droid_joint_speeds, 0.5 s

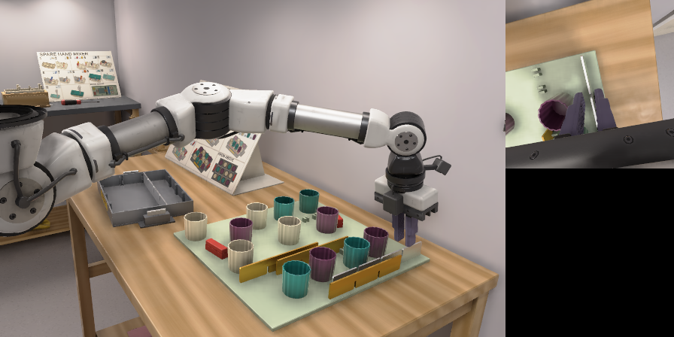R joints -16 102 101 66 84 77 -50, 905 -173 67, 22 1 -98, 1 -100 -1, 16. Torso joints 578. Base. Camera 218 -647 467, 53 79 -32, 84 -55 3

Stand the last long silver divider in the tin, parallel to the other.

[-0.01, -0.07, 0.05, 0.03, 0.05, -0.08, -0.03, 1.00, 0.000, 0.000, 0.000, 0.000]
